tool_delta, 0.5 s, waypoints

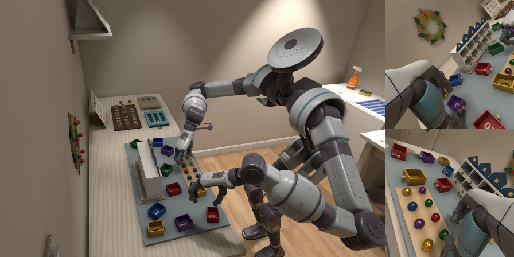R -6 858 1118, -1 100 -2, -56 -2 -83, 18, tips 24 31 133, 26 84 135, 9 54 93. L 90 755 750, -15 99 3, 97 15 -20, 58, tips 21 -19 153, 30 -97 155, 6 -97 154. Base. Camera 909, 3 51 86, 100 -5 0

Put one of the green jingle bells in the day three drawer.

R499499530500500500501t500501500i500500500m500500500 L500500500500500500501t500500500i500500500m500501500 B500500500
